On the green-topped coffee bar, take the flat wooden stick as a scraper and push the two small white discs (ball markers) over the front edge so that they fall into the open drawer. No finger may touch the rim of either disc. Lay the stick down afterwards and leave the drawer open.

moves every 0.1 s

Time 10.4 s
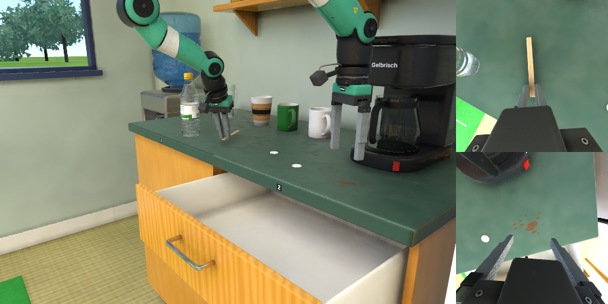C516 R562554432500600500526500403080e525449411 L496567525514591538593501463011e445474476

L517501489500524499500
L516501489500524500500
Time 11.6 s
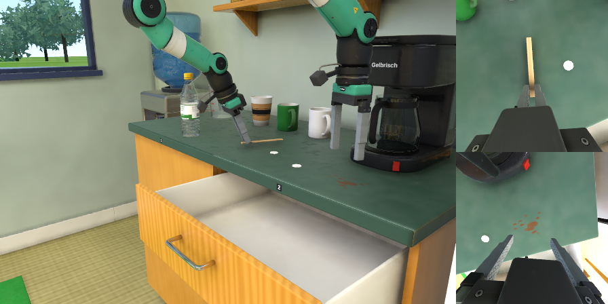C516 R562554432500600500526500403080e525449411 L513567513538592513533500406011e449474478

L516501487500524500500
L516500488500524500500
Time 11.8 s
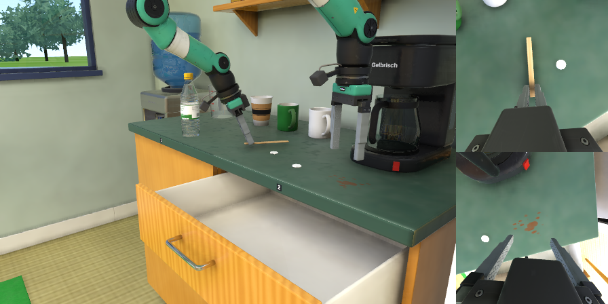C516 R562554432500600500526500403080e525449411 L517567511539592507516500401011e451474480

L515501488500524500500
L514500489500523500500
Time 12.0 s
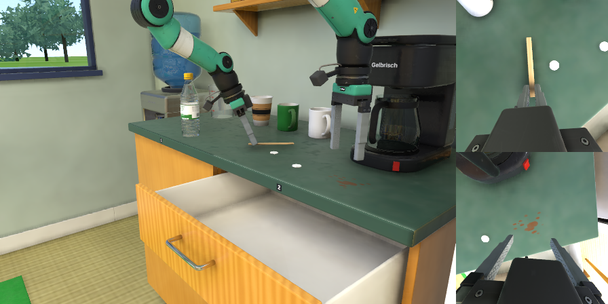C516 R562554432500600500526500403080e525449411 L519567508540592501502500400011e454474481

L512500491500518499500
L509500494499513500500
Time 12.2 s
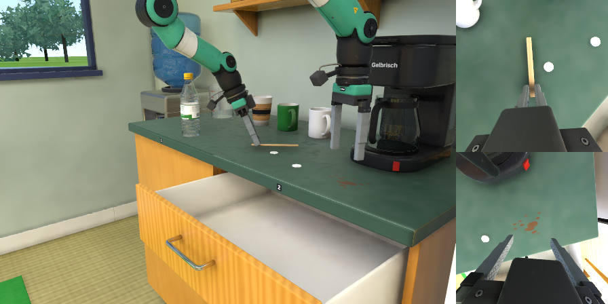C516 R562554432500600500526500403080e525449411 L522567507540592496489500401011e456474483

L505500496
hold
